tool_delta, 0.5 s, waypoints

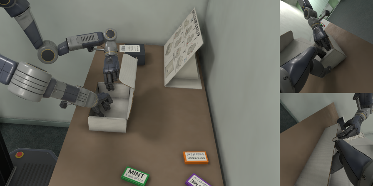R -116 878 953, 43 90 1, 7 -4 100, 48, tips 13 17 124, 21 79 124, 6 83 125, -10 41 65, -21 39 58. L -99 840 1109, 21 95 -23, 10 22 97, 30, tips 17 -32 123, 23 -80 125, 6 -75 126, -9 -40 60, -21 -40 53. Base. Camera 895, 3 62 78, 100 -4 0

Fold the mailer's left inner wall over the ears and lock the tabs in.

R506496513502501499507t502494501i503503501m500500500r500500500l500500500 L500499503490500500527t498521502i500496501m501491499r499500504l500500504 B500500500
